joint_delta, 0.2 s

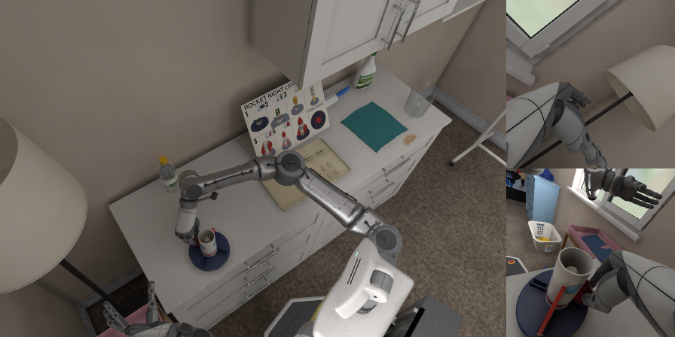R joints 99 23 -77 65 139 -72 -55, 614 129 92, -17 1 -99, -38 92 8, 0, tips 16 38 134, 18 59 135, 7 48 67, -11 47 60. L joints 14 127 -33 143 -14 -65 -135, 546 406 319, 94 -35 5, -34 -94 -3, 104, tips 9 10 133, 25 -112 135, 7 -113 135, -11 -113 131. Torso joints 556. Base. Camera 139 393 1333, 35 -43 -83, -76 -65 2

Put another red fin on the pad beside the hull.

R500500500500500500500512t499490499i498513499m500497505r500498506 B500500500
